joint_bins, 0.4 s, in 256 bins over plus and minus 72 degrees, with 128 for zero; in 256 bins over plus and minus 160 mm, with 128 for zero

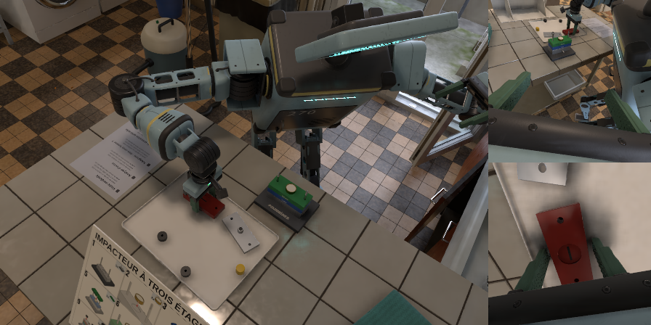R joints 111 88 -82 131 -89 91 -1, 354 -399 20, 0 0 -100, 69 -73 0, 64. L joints 60 64 19 123 -40 92 -25, 316 283 286, 5 -89 -45, -100 -4 -3, 110. Torso joints 389. Base. Camera 949 -439 950, -60 15 -78, 16 98 6

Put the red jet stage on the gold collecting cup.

128 128 128 128 128 128 128 87 128 128 128 128 128 128 128 255 128 128 128 128
